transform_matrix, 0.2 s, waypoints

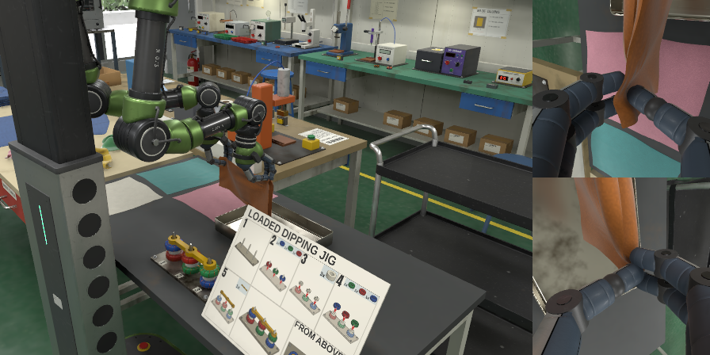R 392 -242 206, 52 -8 -85, 84 -14 53, 0, tips 0 9 139, 12 16 145, -12 18 145. L 425 -43 206, 52 -8 -85, -84 13 -53, 0, tips 0 14 144, 12 -5 145, -12 -3 146. Base. Camera -626 -1132 814, 69 60 -41, 66 -75 2
right matrix: 0.156 0.838 0.523 0.392 0.988 -0.135 -0.079 -0.242 0.005 0.529 -0.849 0.206; gripper: 0.000; thumb: 0.000 0.009 0.139; index: 0.012 0.016 0.145; middle: -0.012 0.018 0.145
left matrix: -0.152 -0.838 0.524 0.425 -0.988 0.128 -0.083 -0.043 0.003 -0.531 -0.847 0.206; gripper: 0.000; thumb: 0.000 0.014 0.144; index: 0.012 -0.005 0.145; middle: -0.012 -0.003 0.146
base: 0.000 0.000 0.000

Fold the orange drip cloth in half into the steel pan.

right matrix: 0.159 0.837 0.524 0.414 0.987 -0.135 -0.085 -0.274 0.000 0.531 -0.848 0.205; thumb: 0.000 0.019 0.133; index: 0.012 0.002 0.140; middle: -0.012 0.008 0.141
left matrix: -0.153 -0.837 0.525 0.447 -0.988 0.127 -0.086 -0.074 0.005 -0.532 -0.847 0.206; thumb: 0.000 0.011 0.143; index: 0.012 -0.003 0.145; middle: -0.012 -0.001 0.145
